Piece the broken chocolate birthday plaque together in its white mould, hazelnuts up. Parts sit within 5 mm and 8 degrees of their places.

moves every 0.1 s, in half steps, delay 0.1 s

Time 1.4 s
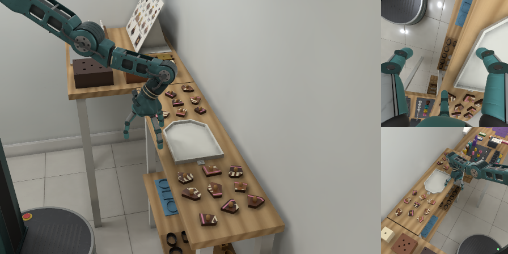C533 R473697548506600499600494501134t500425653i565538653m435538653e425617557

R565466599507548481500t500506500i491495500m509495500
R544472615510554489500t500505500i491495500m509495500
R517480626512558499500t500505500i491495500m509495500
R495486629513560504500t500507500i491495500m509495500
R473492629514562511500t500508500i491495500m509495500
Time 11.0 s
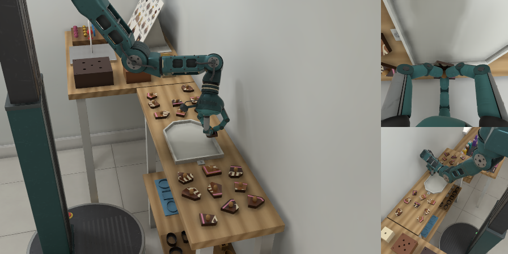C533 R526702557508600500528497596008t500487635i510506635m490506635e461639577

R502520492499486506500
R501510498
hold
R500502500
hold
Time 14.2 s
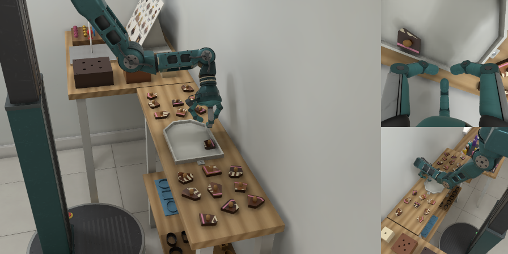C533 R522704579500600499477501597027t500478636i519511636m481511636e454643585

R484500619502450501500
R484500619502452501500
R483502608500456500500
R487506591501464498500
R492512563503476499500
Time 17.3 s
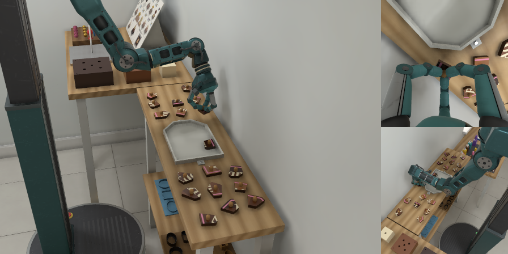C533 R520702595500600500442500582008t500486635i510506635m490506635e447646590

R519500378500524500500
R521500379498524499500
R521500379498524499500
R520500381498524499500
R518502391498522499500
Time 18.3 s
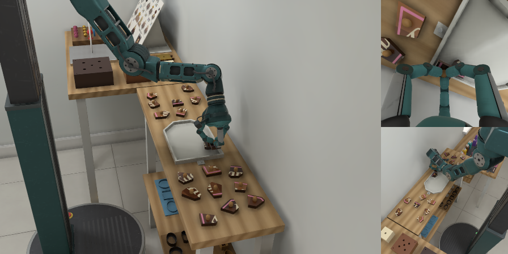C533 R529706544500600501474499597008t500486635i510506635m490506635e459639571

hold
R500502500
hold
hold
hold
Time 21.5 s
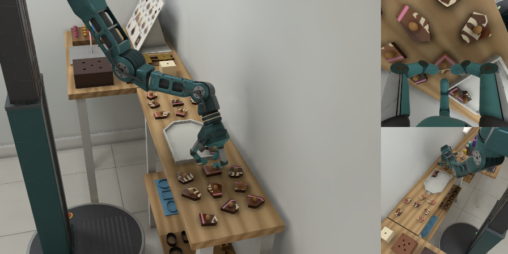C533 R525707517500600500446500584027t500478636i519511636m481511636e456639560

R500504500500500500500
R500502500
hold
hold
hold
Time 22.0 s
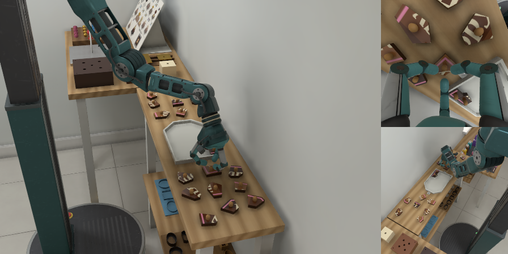C533 R525708517500600500446500584027t500478636i519511636m481511636e456639559

R499510502t500506500i495497500m505497500
R498520499i491495500m509495500
R498524499i494496500m504497500
R498522499t500504500i495497500m505497500
R500516500t500504500i497498500
R500508500
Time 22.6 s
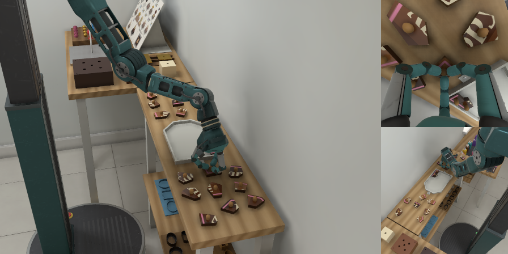C533 R524712517500600500446500584013t500484636i512507637m487507637e456639559

R500504500t500501499i497498498m503498498
Rt500504496i492496494m508496494
Rt500507494i489494491m511494491
R500498500t500506496i491495493m510495493
R499480502t500505497i492495494m508495494
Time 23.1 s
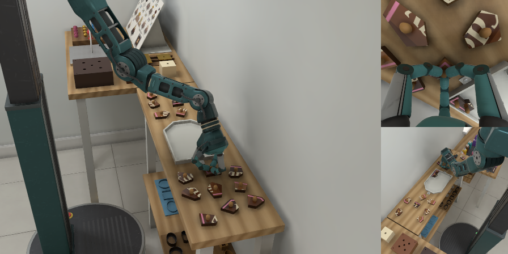C533 R524713517500600500446500584008t500487635i510506636m490506636e457639559

R493460505
R472448522500502500500
R447450541i492496495
R424468556500504500500t500504498
R416488564500504500500m508496495
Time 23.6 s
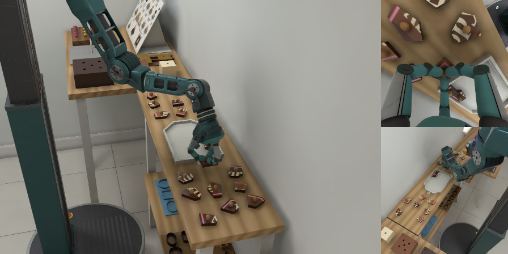C533 R519704521500600500446500584008t500487635i510506635m490506636e449644563

R420504559501504503500i493496495
R436512549501504503500
R457520533
R475524519
R490518506
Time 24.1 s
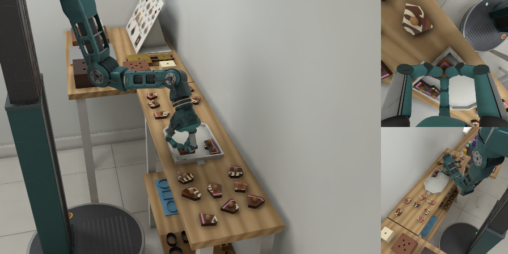C533 R502704534500600500449500586008t500486635i510506636m490506636e431652572

R497510501m507496495
hold
hold
R500500500
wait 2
R497504501500504500500
R497510501500506500500
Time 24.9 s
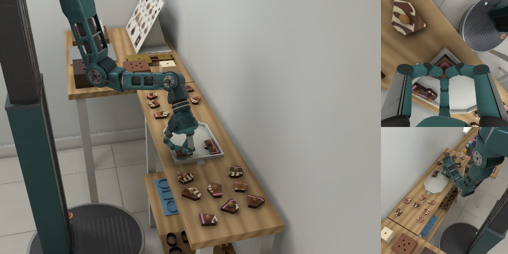C533 R501707535500600500449500586008t500486635i510506636m490506636e430652573

R497516501
R500520500
R500518500
R500514500
R498508499
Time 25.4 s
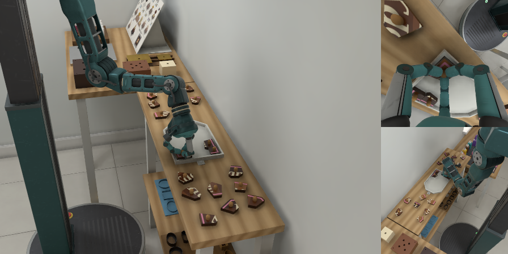C533 R500711535500600500451500587008t500486635i510506636m490506636e430652573

R498504499
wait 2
R498502499t500502499i497498498m503498498
Rt500501500i499500500m501500500
R498500499t500499500i501500500m499500500
R500498500t500498500i501501500m499501500
R500494500t500497500i502501500m498501500
R500486500t500497500i503502500m498501500
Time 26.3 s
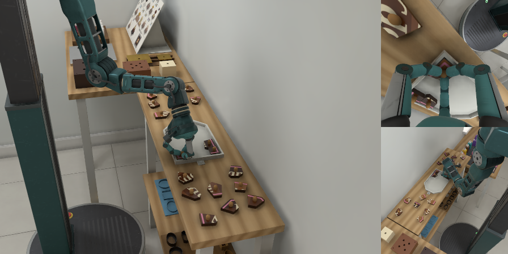C533 R500712535499600500451500587012t500485636i511506636m488507636e430652573

R500470496t500493500i507504500m493504500
R503460486t500495500i507504500
R511466450501498498500
R517484415500496500500
R520494390500496500500
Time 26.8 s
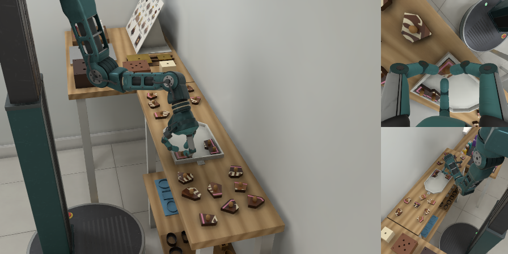C533 R501704529500600500451500587027t500478636i518511636m481511636e431652571

R521498383500496500500
R521498383498496499500
R519500389498494499500
R517500401
R514502416498496499500
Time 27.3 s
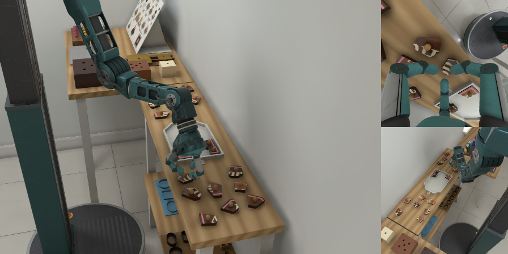C533 R506704500500600500447500585028t500478636i519511636m481511636e443645556

R511510441
R508518466
R503516486
R500508496
R500502500
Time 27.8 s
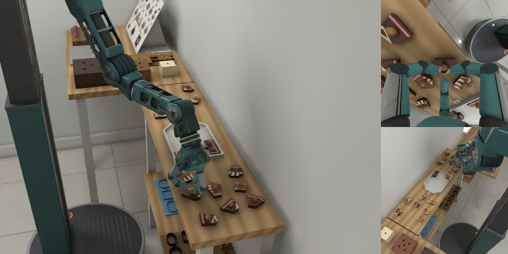C533 R508707489500600500446500584028t500478636i519511636m481511636e450638546

hold
hold
R500512500t500506500i496497500m505497500
R499522502t500511500i491495500m509495500
R499526502t500503499i496498498m504498498
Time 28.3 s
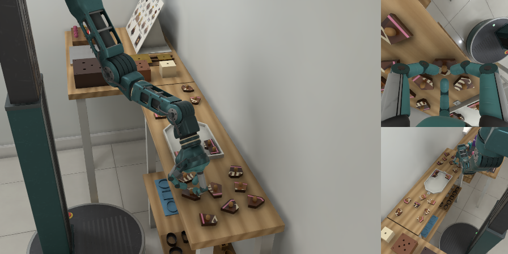C533 R508709489500600500446500584023t500481636i517510636m483510636e450638546

R500522500t500499500i499500500m501499500
R500516500t500502500i497498500m503498500
R500510500t500503501i497498501m503498501
Rt500504501
Rt500501499i498499498m502499498
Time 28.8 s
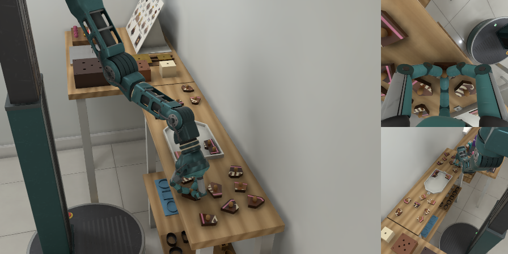C533 R509713489500600499446501584011t500486636i512507636m488507636e451637545

Rt500505496i493496494m507496494
R499498502t500507494i489494491m511494491
R500474504i491495493m510494493
R499448515500502500500t500507496i491495494
R499444557500510500500
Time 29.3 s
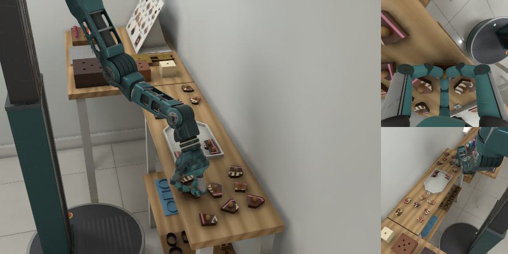C533 R509710489500600499446501584008t500487635i510506635m489506635e450638546

R500456600502516501500
R500478629502522501500
R502492637500524500500
R501500640500524500500t500506496i492495494m509495494
R499500640502522501500t500505497
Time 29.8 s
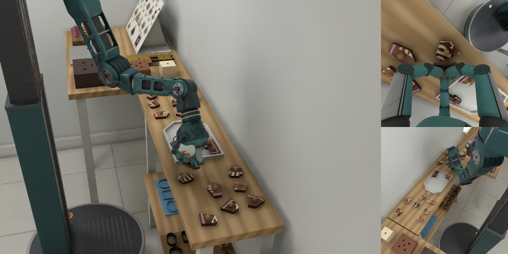C533 R509702517501600499460501592008t500488635i510506635m489506635e443646561

R499502640502522501500i492495495
R499502640502524501500m508495495
R499502640502524501500
R500500638502522501500i493496495
R500504629502520501500
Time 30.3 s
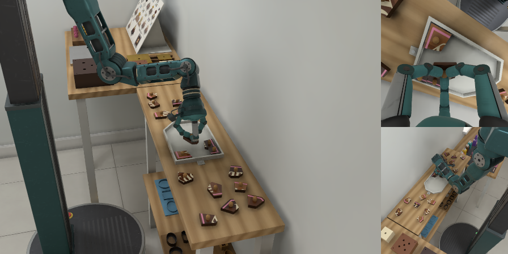C533 R508702552501600499480501598008t500487635i510506635m489506635e439650575

R500506614502518501500t500505497m507496495
R501516580502514501500
R501524547502508501500
R499522520t500504497
R501512507
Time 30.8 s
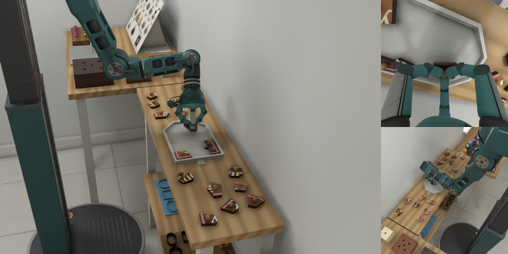C533 R508706573501600499492501600008t500487635i510506635m489506635e441649583

R500504500502500501500
hold
hold
R501504498
R501510498
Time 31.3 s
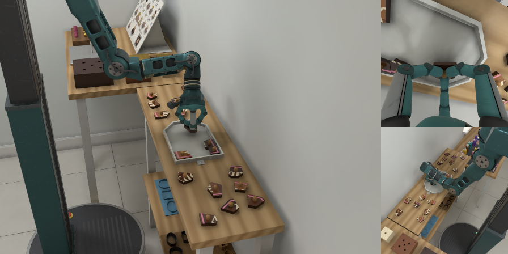C533 R508707574500600500492500600008t500487635i510506635m489506635e441649583

R501516498
R500520500
R500518500
R500514500
R500508500
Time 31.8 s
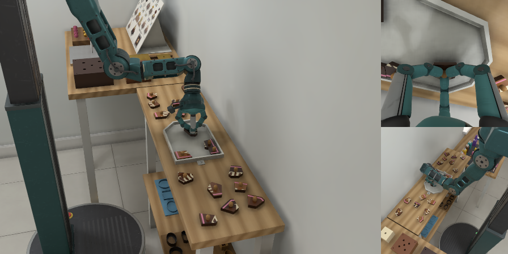C533 R508711573500600500492500600008t500487635i510506635m489506635e441649583

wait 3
R500502500t500502499i497498498m504498498
Rt500500501i499500500m501500500
R498500499t500499500i501500500m499500500
R498496499t500498500i501501500m498501500
R500494500t500498499i502501499
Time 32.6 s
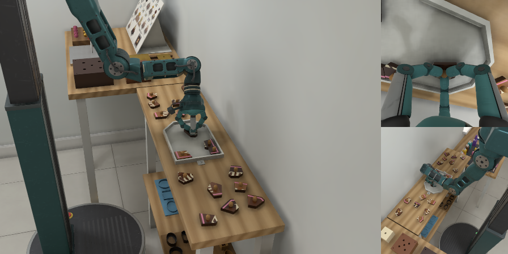C533 R508712573500600500492500600010t500486636i511506636m489507636e441649583

R501486503t500497499i502501499m498501499
R501470507500498500500t500493500i507504500m494504500
R499458520500496500500t500494501
R504466555500488500500i505503501m495503501
R507484595500478500500
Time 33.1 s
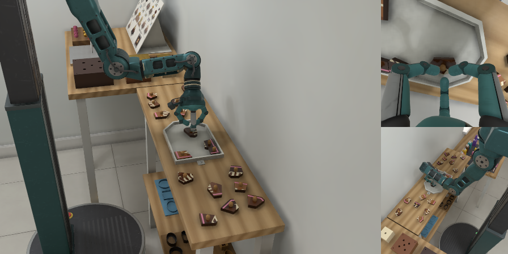C533 R508706575500600500490500600023t500479636i517510635m483510636e441649583

R509498618499474502500
R510500625500472500500
R508500624500472500500
R506500625502472501500
R504500624502474501500
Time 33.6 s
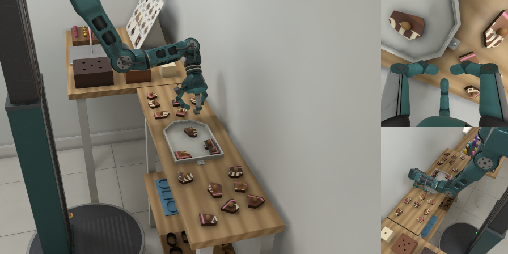C533 R510704603500600499469501595027t500478636i519511636m481511636e444647593

R503500622503474499500
R504500611501476498500
R503504595500478500500
R505512567502486501500
R508518539502492501500
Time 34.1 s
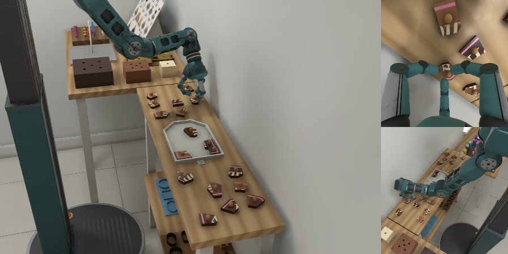C533 R511705632500600499449501586027t500478636i519511636m481511636e450640608

R506514516
R503508504
hold
hold
R500500500
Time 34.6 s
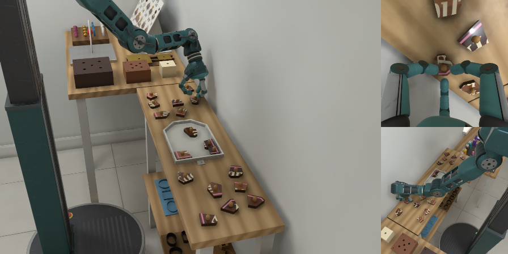C533 R512708637500600500446500584027t500478636i519511636m481511636e452637612

hold
hold
R500510500t500506500i496498500m505497500
R498520499i491495500m509495500
R498524499m504498500
R500522500t500504500i496498500m504497500
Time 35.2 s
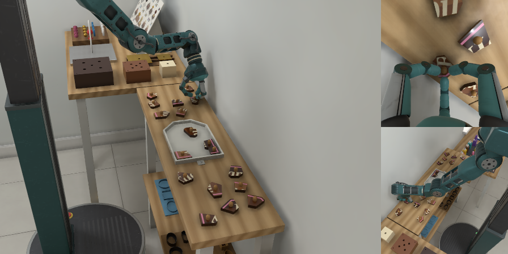C533 R512710637500600500446500584016t500483636i514508636m486508637e453636612

R500516500t500503500i497499500m503498500
R501508498t500504500
R500504500t500501499i497498498m502499498
Rt500504496i492495494m507496494
Rt500507494i488493491m511494491
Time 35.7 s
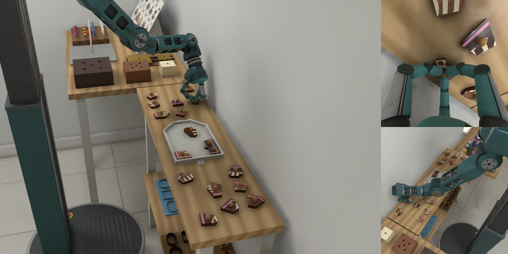C533 R512713637500600500446500584010t500486636i511506636m489507636e454635613

R501498498500498500500t500505496i492495494m508495494
R499478497t500503498i494497496m506497496
R496458489500496500500
R490448462500486500500
R482452427500476500500i495497496
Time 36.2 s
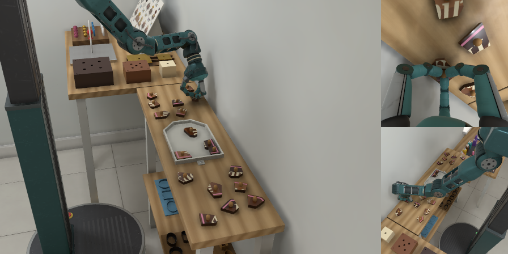C533 R512708636500600500444500583008t500486635i510505635m489506635e452637611

R476470399500466500500t500504498i494496496
R470488388500460500500t500505497i493496495m507496495
R467500381500456500500i492495494m508495494
R466500383498456499500
R465500385498456499500
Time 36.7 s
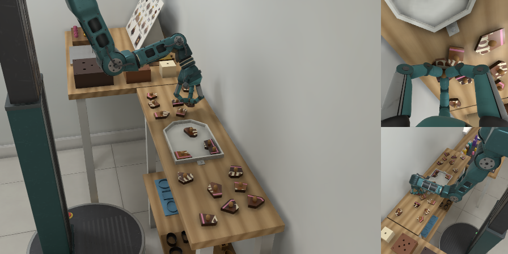C533 R505702610500600501420499561008t500486635i510505635m489506635e435650592

R463500389498458499500
R463504398500462500500
R468508411500466500500
R479518439498476499500
R488524465498486499500
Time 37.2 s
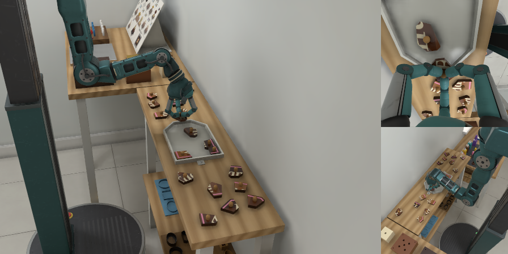C533 R496703584500600501405500531008t500486635i509505635m489506635e416654580

R494522486t500504498i494496495m506496496
Rt500503498i495497496m505497497
R500504500
hold
hold
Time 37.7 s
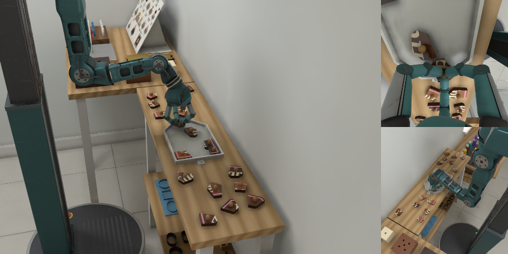C533 R495707581500600500404500527008t500486635i510506635m489506635e412654579

hold
R498504499500498500500
R498510499
R496516498499498502500
R498520499
R500518500
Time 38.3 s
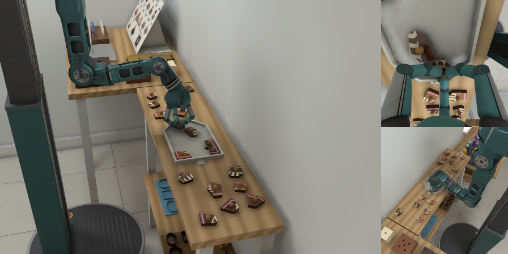C533 R495709581500600500403500526008t500486635i510506635m489506635e412654579

R500514500
R502508501
hold
R500500500
Ri495496496m505496497
Rt500502499i496497497m504497498
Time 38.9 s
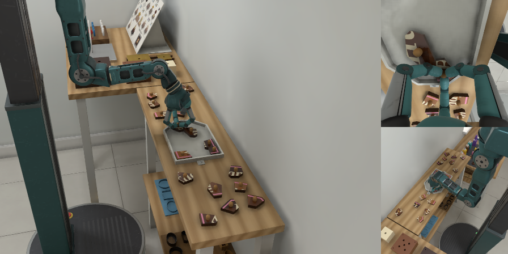C533 R495712581500600500403500526008t500486635i510506635m489506635e412654579

R500502500t500501500i499499499m501499499
Rt500499500i501500500m499500500
R500500500i501501500m499501500
R500498500t500498500i502501500m498501500
R500492500t500497500i502501500m498501500
R499486502t500493501i506504500m495503500
R496470507500498500500t500494500i507504500m494503500
R489458522500496500500i506503501m495503501
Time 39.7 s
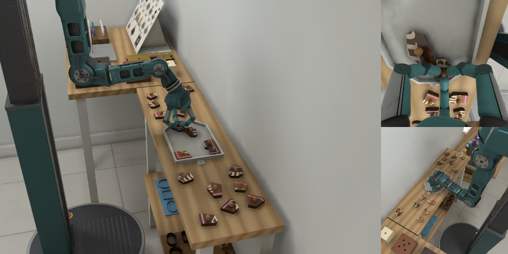C533 R495710581500600500403500526016t500482636i513507635m486508636e412654579

R474466558500488500500t500499500
R456484594500482500500
R446498616500478500500
R442500619502478501500
R444500620502476501500
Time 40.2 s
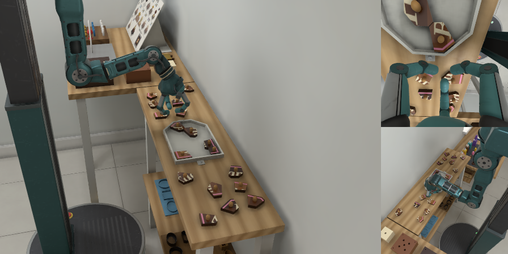C533 R487704598500600499401500515027t500478636i519511636m481511636e408654578

R442500619502476501500
R442502619502478501500
R442502619502478501500
R446502611502478501500
R453504597501482503500
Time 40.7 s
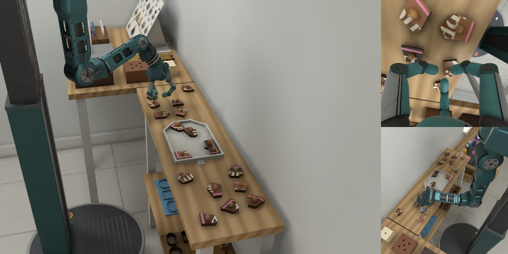C533 R472704628501600499400501495027t500478636i519511636m481511636e411654578

R467512568501488503500
R480518541502492501500
R491516518
R497508505
hold
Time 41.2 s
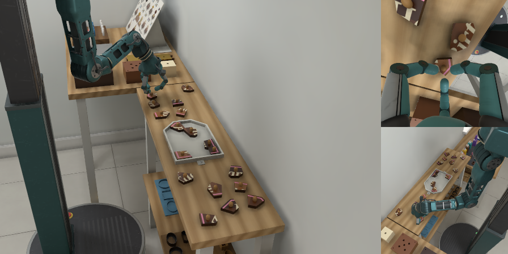C533 R464707643500600499401500485027t500478636i519511636m481511636e414654584

R500502500
hold
hold
hold
R501510498t500504500i498499500m502499500
R501520498t500506500i493496500m507496500
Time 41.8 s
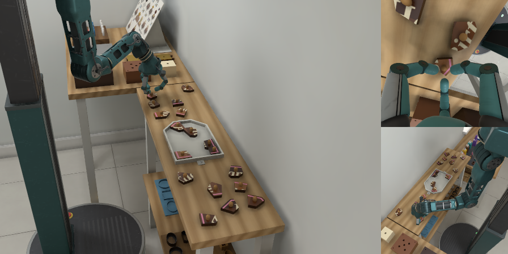C533 R464708644500600500401500485027t500478636i519511636m481511636e414654584

R501524498i494497500m506496500
R500522500t500504500
R500516500t500503500i496498500m504498500
R500508500t500503500
R500502500t500504500
